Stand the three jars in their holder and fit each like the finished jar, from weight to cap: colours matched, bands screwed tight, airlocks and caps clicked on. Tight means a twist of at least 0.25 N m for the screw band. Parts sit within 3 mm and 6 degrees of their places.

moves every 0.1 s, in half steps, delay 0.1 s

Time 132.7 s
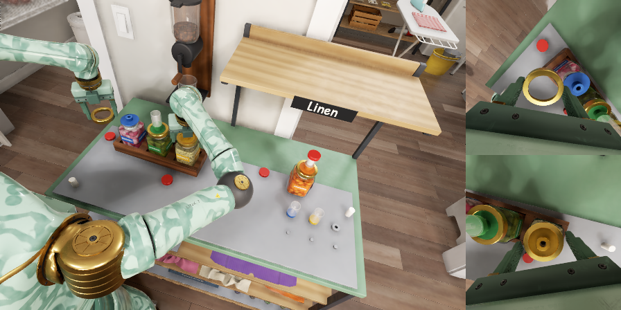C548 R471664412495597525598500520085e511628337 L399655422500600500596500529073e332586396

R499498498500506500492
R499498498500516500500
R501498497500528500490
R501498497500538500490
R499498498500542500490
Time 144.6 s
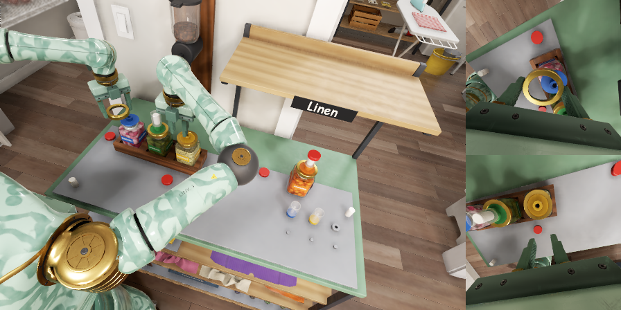C548 R470643394500600501596500474041e512606336 L412653426500600500579501561073e347587395

R613534443e547532413 L522510505502480499500
R615536449 L507502501
R616538457 L500500500
R618538460
R619542462
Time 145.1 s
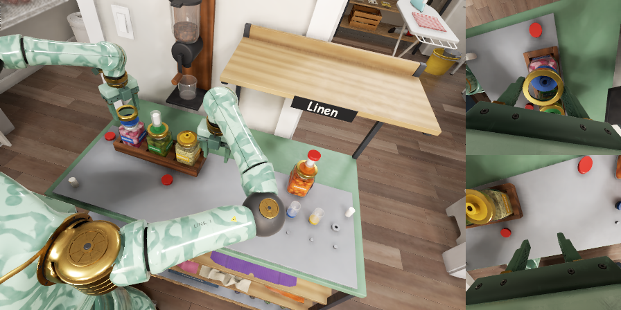C548 R501652380500600501597500474055e524614313 L418656427500600500569500573073e353589394

R621542466
R620542468
R617542467499500498500
R616542466
R617540463
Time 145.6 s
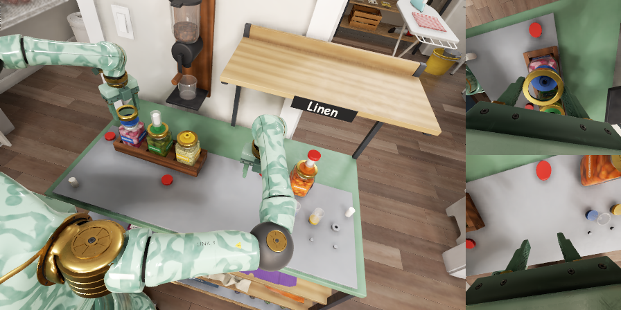C548 R533664371499600500597501474055e527619299 L418656427500600500569500573073e353589394

R614536460
R607532459
R588522463
R567514468
R536506482
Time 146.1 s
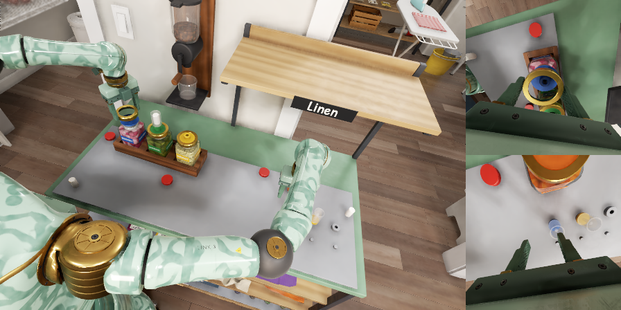C548 R562673361499600500597501474055e527621297 L418656427500600500569500573073e353589394

R511502495
hold
hold
hold
hold
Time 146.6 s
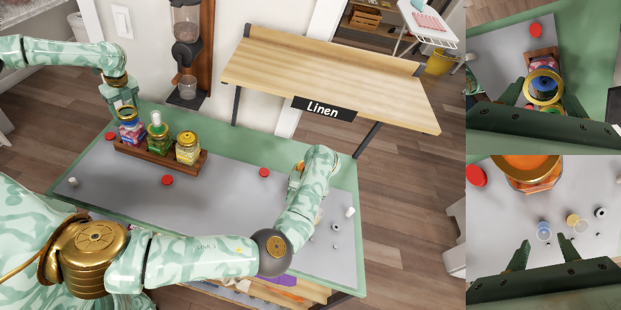C548 R567674358500600500597500474055e527622298 L418656427500600500569500573073e353589394

R503526503 L499512503
R506554504 L501528506
R503558503 L502536505
R503544501 L501534502
R499524498 L499526498500500500500
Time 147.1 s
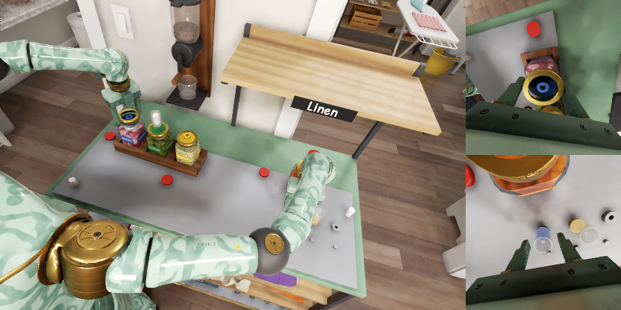C548 R568685359500600500596500474055e526625299 L418662428500600500569500573073e354593395

L497516499
hold
L498504501
hold
hold
L498504501500546500500
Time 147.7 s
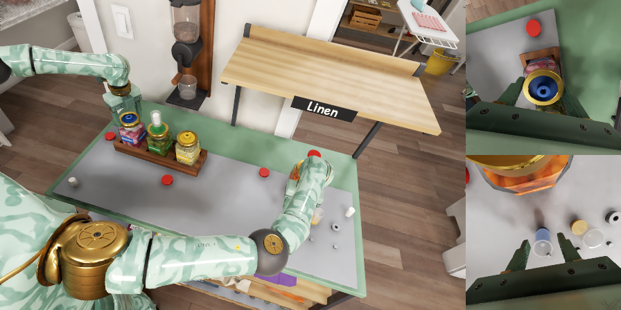C548 R568687359500600500596500474055e526626300 L418664428500600500569500573073e355595395

L498504501501592502500
L498504501501608502500
L498506501501610502500
L498506501501612502500
L497506499501612502500e494526505
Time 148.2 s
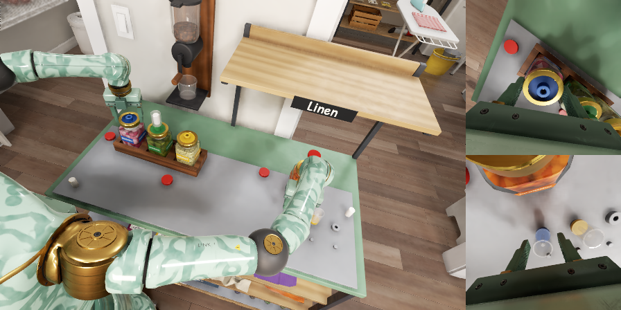C548 R568687359500600500596500474055e526626300 L418664428500600500600500497073e353600397

L497506499501610502500
L497506499501610502500
L497508499501612502500
L496508500503612501500
L495508498503612501500
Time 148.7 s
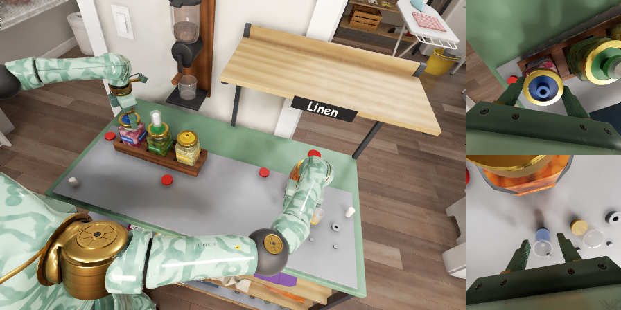C548 R568687359500600500596500474055e526626300 L419664428500600499548499412073e352608399

L495508498503612501500
R498498501 L496508500501610502500
L496510500501610502500e502522499
L495510498503612501500
L495510498503612501500
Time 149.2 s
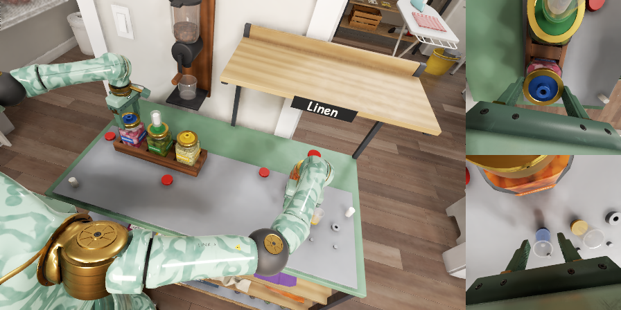C548 R568687359500600500596500474055e526626300 L419664428500600499449499414073e352614399

L493510499503612501500
L494510501502612499500
L495512498500610500500
L495512498500610500500
L495512498500612500500
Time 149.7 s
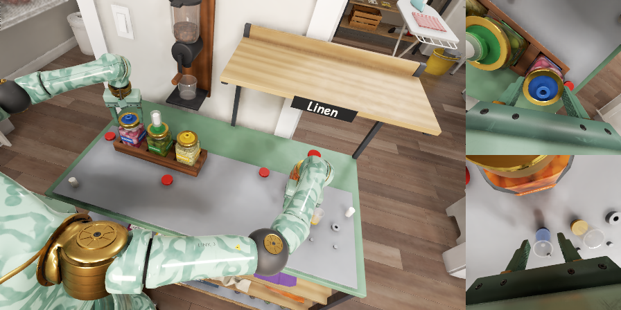C548 R568687359500600500596500474055e526626300 L419664428500600500400500500073e353620399

L493512499500612500500
L493512499500612500500
L494512501498612501500
L494514501498610501500
L495514498498596501512
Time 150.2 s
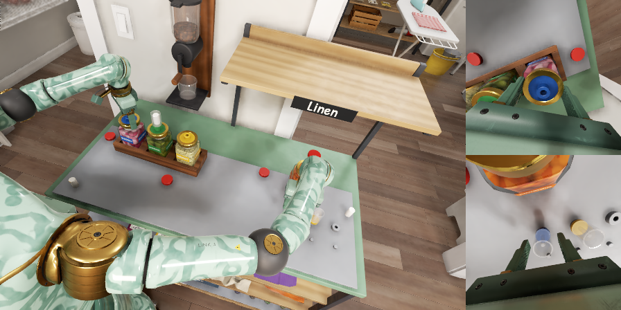C548 R568687359500600500596500474055e526626300 L418664428500600501449500586073e354626398

L495512498498522501500
L496510500498440501500
L497498499500402500500
L501496497500396500500
L502496499500394500500
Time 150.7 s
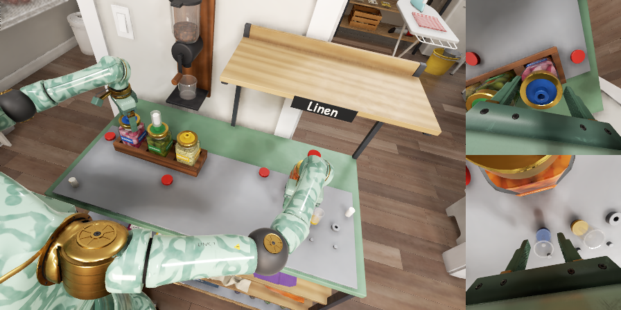C548 R568686359500600500596500474055e526626300 L418666428500600500431500573085e354627398

L500498500500394500500
L500498500500396500500
L500496500500396500500
L502498499500394500500
L502498499500394500500
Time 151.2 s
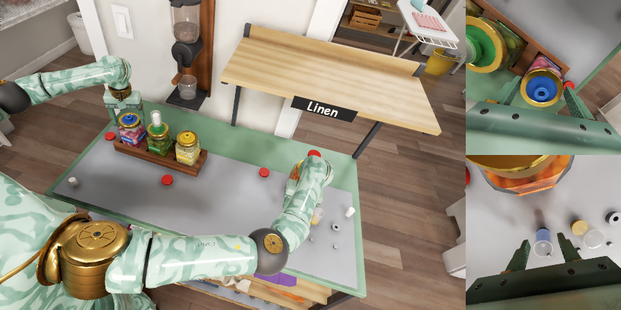C548 R568686359500600500596500474055e526626300 L418666428499600500402499482085e353621399

L500498500499396498500
L500498500500396500500
L500498500500394500500
L500498500500394500500
L500498500500396500500
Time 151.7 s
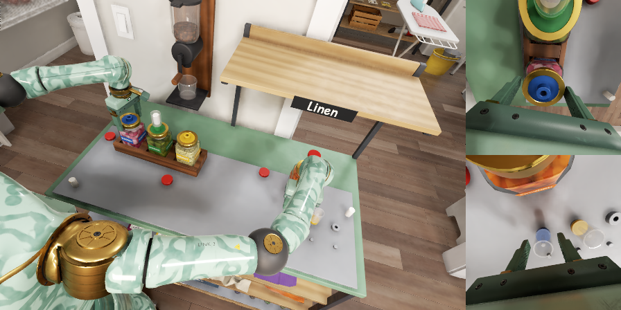C548 R568687359500600500596500474055e526626300 L418666428500600500461500408085e352615399

L500498500500396500500
L500498500499396498500
L498498501499402498500
L498498501500438500500
hold
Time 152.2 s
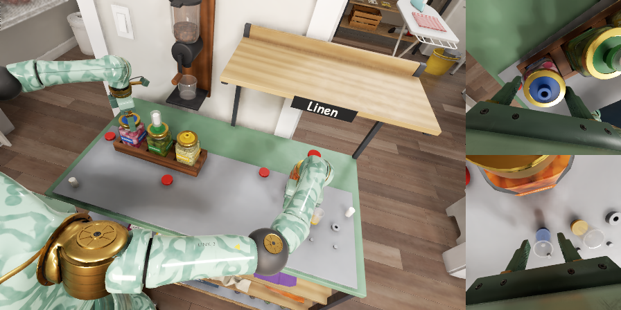C548 R568687359500600500596500474055e526626300 L418666428500600500551500414085e352609399

hold
hold
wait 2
L497500497
hold
hold
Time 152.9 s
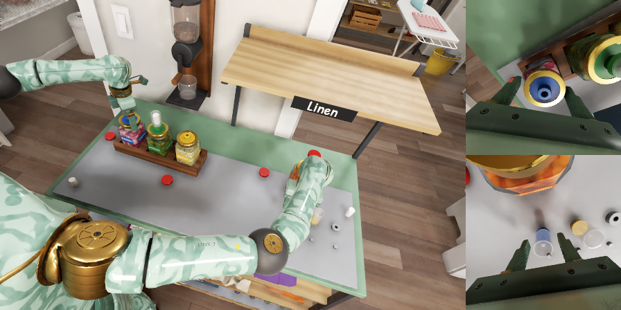C548 R568687359500600500596500474055e526626300 L418666428500600500553500415085e352609399

hold
L504496498
L505494496500500500492
L503494497500502500500
L499496498500506500490
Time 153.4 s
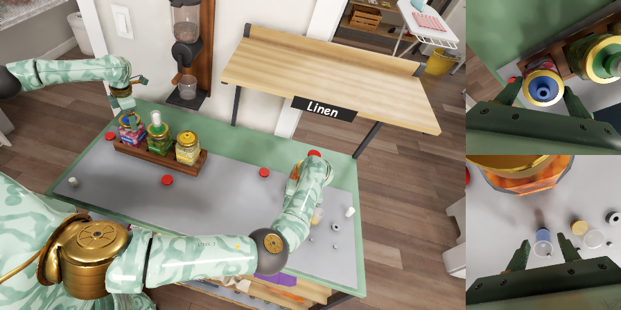C548 R568687359500600500596500474055e526626300 L419665428500600500553500415077e352608399

L500498500500516500500
L499498498500530500490
L499500498500560500490
L499500498500588500490
L497500499500598500500
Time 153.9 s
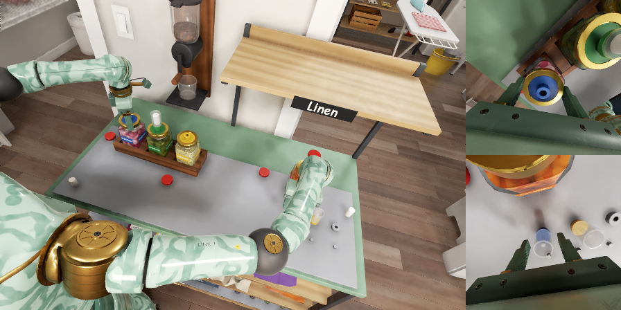C548 R568687359500600500596500474055e526626300 L419665428500600500521500402073e352610399

L497500499500600500500
L497500499500600500500e500516500
L497500499500600500500
L497502499500600500500
L500502500500602500500
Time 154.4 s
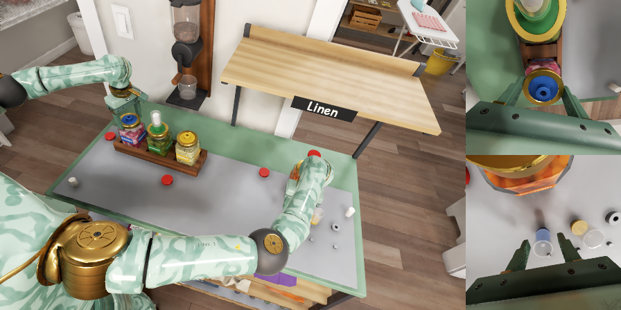C548 R568687359500600500596500474055e526626300 L419665428500600500433500426073e352616399

L498502501500602500500
L497502499500600500500
L499502498500600500500
L500502500500596500500
L500502500500578500500
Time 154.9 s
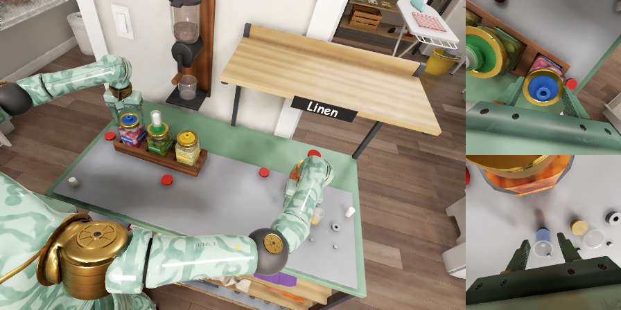C548 R568687359500600500596500474055e526626300 L419665428500600500401500511073e353622398

L500502500500558500500
L499502498500548500500
L499502498500546500500
L499502498500546500500
L499502498500546500500
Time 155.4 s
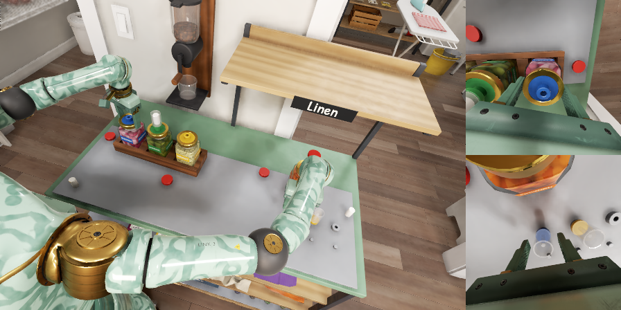C548 R568687359500600500596500474055e526626300 L419665428500600500420500560073e354625398

L499502498500548500500
L499498498500484500500
hold
hold
hold
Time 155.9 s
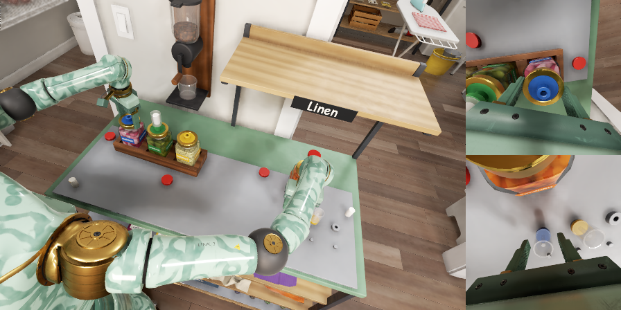C548 R568687359500600500596500474055e526626300 L419665428500600500423500563073e355626398

hold
R499498498500500500460 L499498498500498500511
R499498498500500500460
R500498500500500500460
R500500500500500500490
R500488500500500500490 L499490498
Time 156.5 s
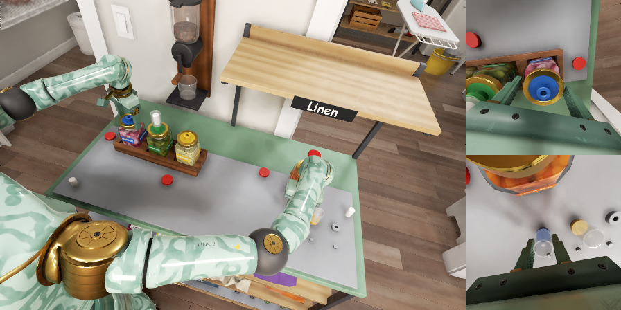C548 R568686359500600500596500474033e526626300 L419665428500600500422499563084e355625398

R499464498500500500490 L499470498499500498500
R473448503 L481464487499508498500
R426448511 L449476464500522500500
R391452520 L424498447500532500500
R380456530 L416518439498536501500
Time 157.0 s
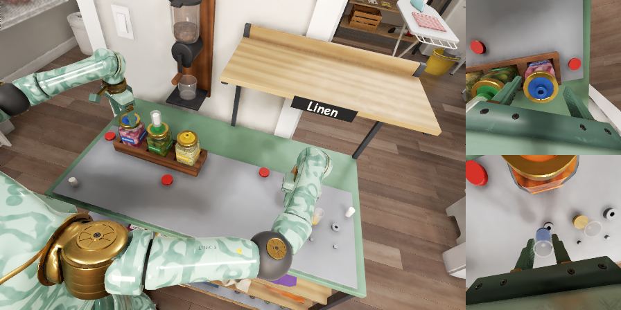C548 R561678361500600500596500474033e527622296 L414659425500600501427500568084e348623400

R380460536 L416534439498536501500
R382462540 L418544440498536501500
R383462542 L421552441498534501500
R381462542 L425558444498534501500
R381464542 L435560452497532503500
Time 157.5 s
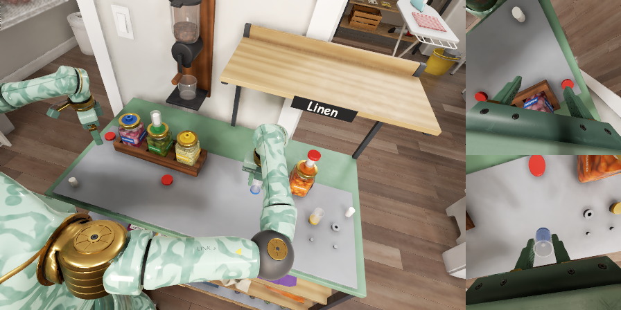C548 R529667370501600500596499474033e527620298 L392668409501600501453500588084e322634399

R382466544 L446558463497528503500e451556469
R382468544501500502500 L464542474498520501500
R379470543 L484520488
R381470542
R382470544
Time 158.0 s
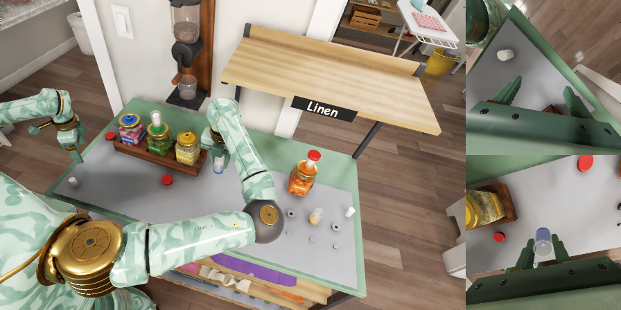C548 R497658382500600500596500474033e523618315 L380680401501600500473500596084e310645392

R383470546 L499500498
R383472546
R383474548
R382476550
R384478554
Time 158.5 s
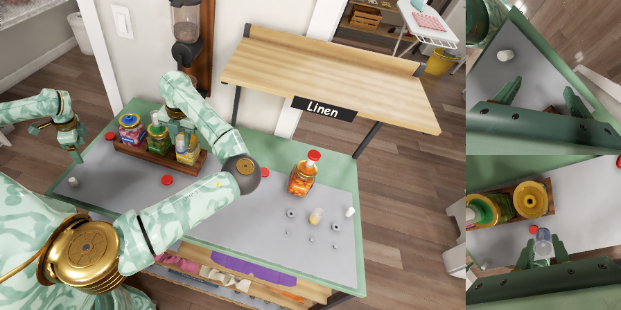C548 R466650394501600499596499474033e510610339 L380680401500600500473500596084e311645392

R387478557
R391480564e401490573
R393484570
R398488576
R409492580
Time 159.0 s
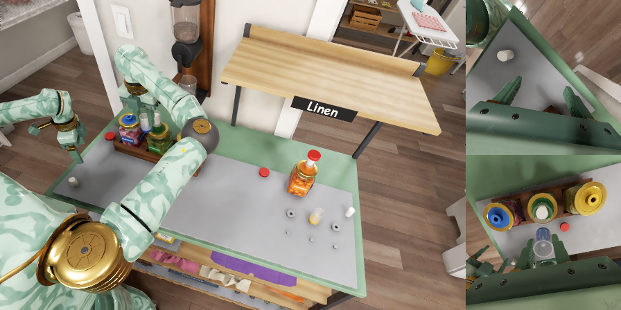C548 R435645411500600499596499474033e485604360 L380680401500600500473500596084e311645392

R424494576
R442498566
R463500545
R486502522
hold
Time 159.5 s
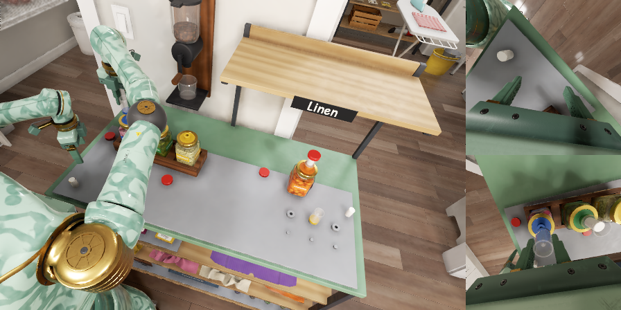C548 R417644428500600499596499474033e454603368 L380680401500600500473500596084e311645392

hold
hold
hold
R500506496
R501516493500498500500
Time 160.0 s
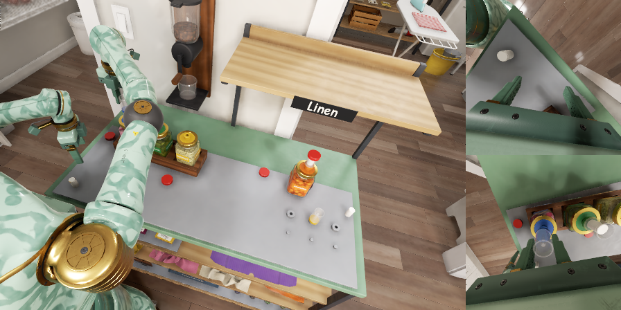C548 R416644429500600500597500474033e453603368 L380680401500600500473500596084e310645392

R501522497500484500500
R500522500500470500500
R499520498500464500500
R501518497500466500500
R501518497500480500500
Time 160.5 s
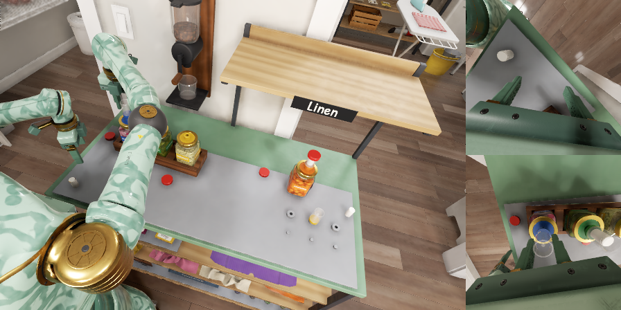C548 R417650429500600500600500492033e455608368 L380680401500600500473500596084e310645392

R499518498
R500520500
R500516500
R502506499
R501498497
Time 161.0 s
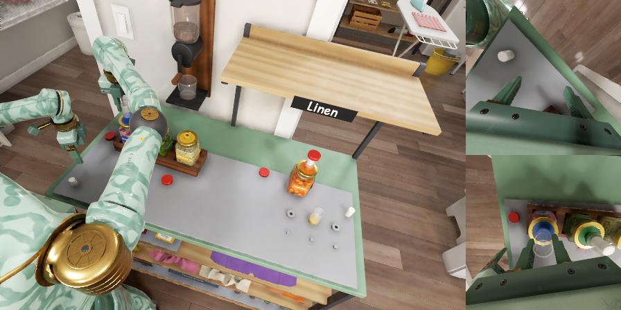C548 R416651429500600500600500501033e456609369 L380680400500600500473500596084e310645392

R501496497
hold
hold
R499496498500500500514
hold
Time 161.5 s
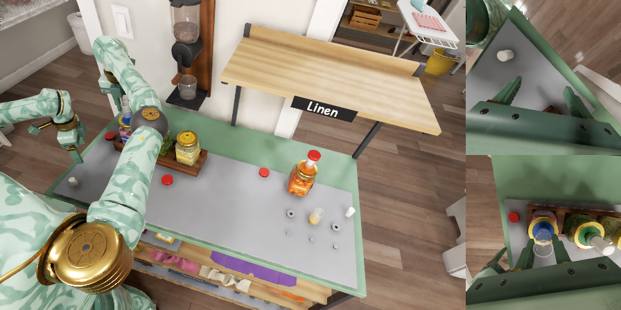C548 R417651429500600500600500501033e456609369 L380680401500600500473500596084e310645392

hold
hold
R502480499
R502446499
R517428488503502501500
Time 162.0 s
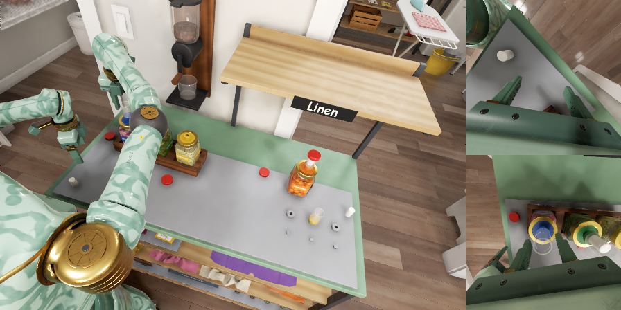C548 R417648429500600500600500501047e456608368 L380681401500600500473500596084e310645392

R544434471509510500500
R573454458513516499500
R589476449514516498500
R592494446514516498500e621510457
R592510446513516499500e611518450
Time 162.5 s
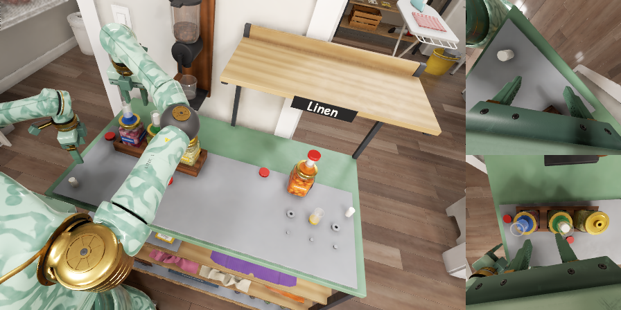C548 R433635420502599511600500490047e476600363 L380680401500600500473500596084e311645392

R589526449513516499500e604524443
R585544451513516499500e592536441
R572554459512516497500e573544448
R552556470510514498500
R531544482505510498500
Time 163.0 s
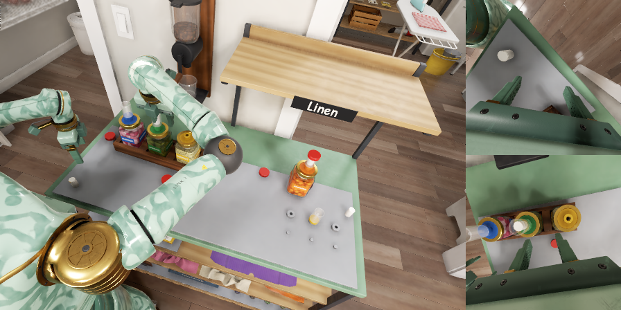C548 R454645408506597524597500476047e502608348 L380680401500600500473500596084e310645392

R513522490
hold
R499498498
hold
B500497500
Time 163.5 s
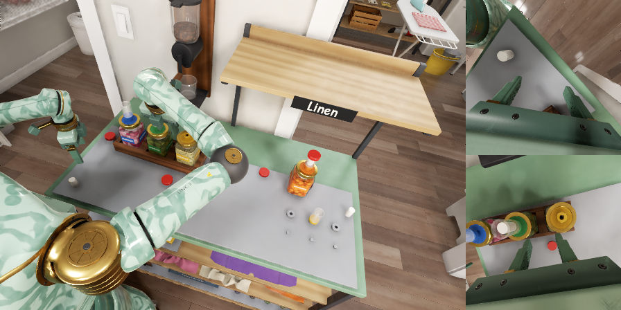C548 R457649406507597525596500473047e506612345 L380680401500600500473500596084e310645392

B500490500
B500479500
R505500498 B499468500
B499458500
B499451499
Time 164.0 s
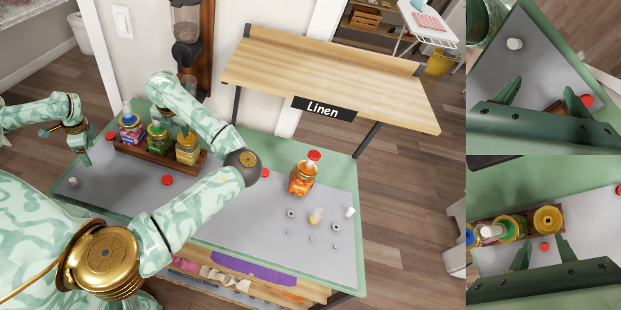C548 R467649403507597524596500473047e514612342 L390681398500600500473501596084e319645390

B499446499
B499443500
B499442500
B499445499
B500450499
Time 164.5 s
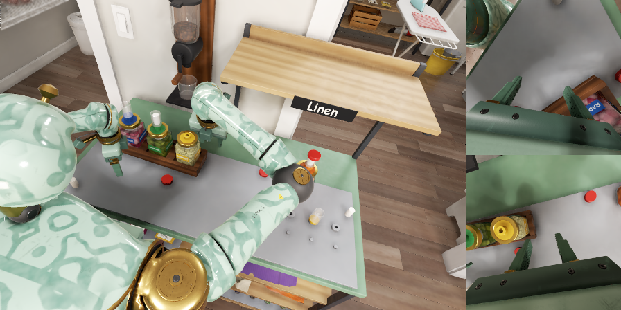C548 R496649394507597525596500473047e542612334 L419680389500600500473500596084e347645382

B500456500
B499465500
B499476499
B500487500
hold
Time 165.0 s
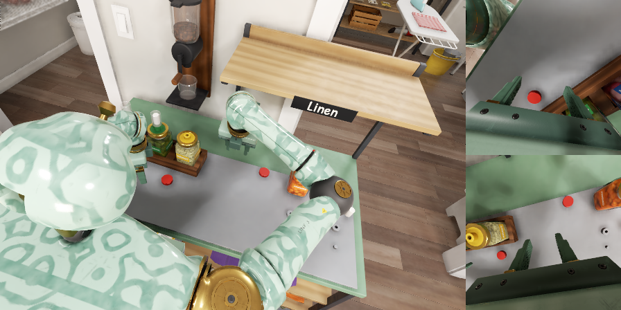C548 R515649388507597525596500473047e562612327 L438680383500600500473500596084e367645376

hold
hold
hold
hold
hold
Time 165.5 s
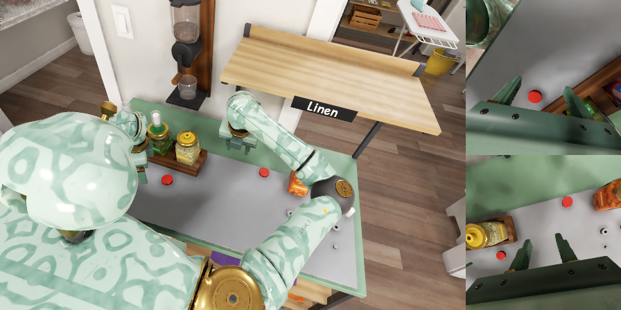C548 R515649389507597525596500473047e563612327 L438680384500600500473500596084e368645375

R527506486 L521508502500508500500
R555516471 L544518506500518500500
R585522460 L565524508501524502500
R601524452 L569528508502526499500
R610526447 L558532507502526499500
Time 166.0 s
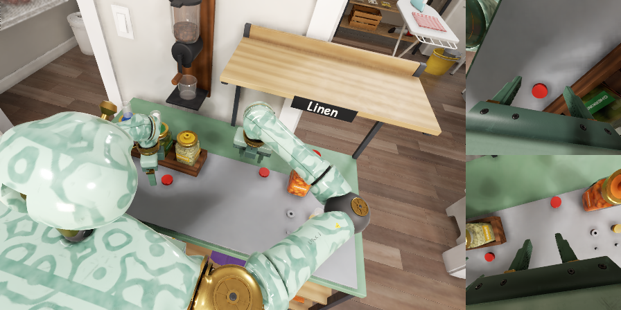C548 R529653383507597525596500473047e570615318 L448685385500600500486500599084e377649376

R611526444500500500504 L542532505500522500477
R613526443 L523520503
R614528442499500498504 L509506500502504499500
R615528444
R613530445
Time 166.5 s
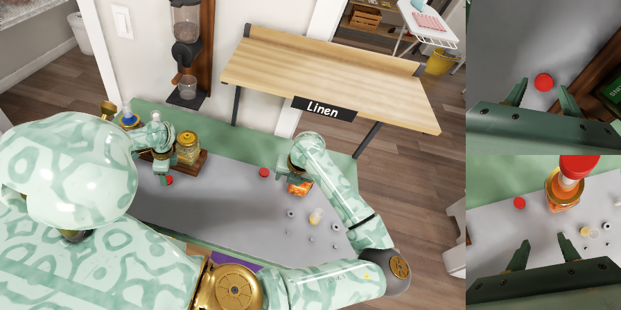C548 R559660368507597525596500473055e583620290 L456690386500600500499500600061e387655374

R608536447
R601540451
R577542461
R552540474
R527526486
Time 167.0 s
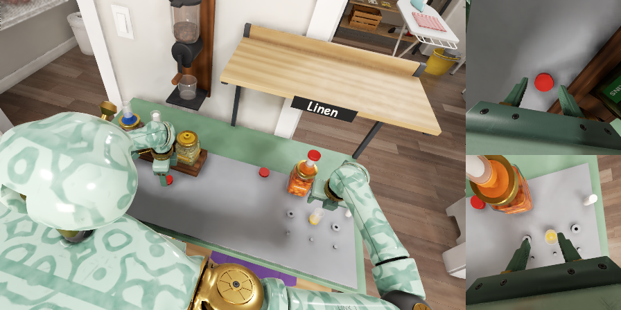C548 R584671356507597525596500473055e584619270 L456690386500600500499500600061e387655374

hold
hold
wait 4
L500498500
R500500500
hold
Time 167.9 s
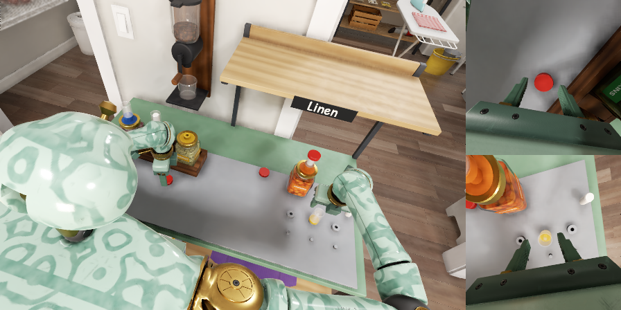C548 R587674355507597525596500473055e584619268 L456690386500600500499500600061e387655374

hold
hold
R499526498 L502512499
R498554496 L503526501
R500558496 L503530501
R501544497 L500526500
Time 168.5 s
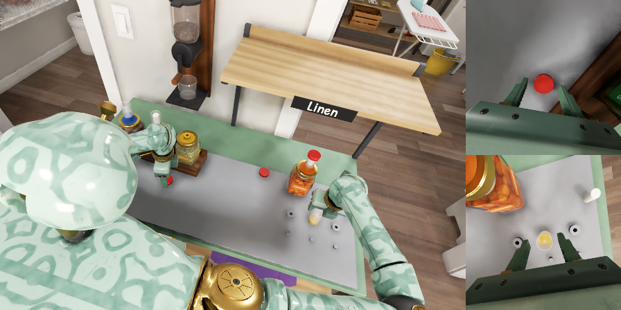C548 R587681354507597525596500473055e584620268 L457693387500600500499500600061e388657373

R499524498 L497514499
hold
hold
hold
L499500498500500500460
L500500500500500500460
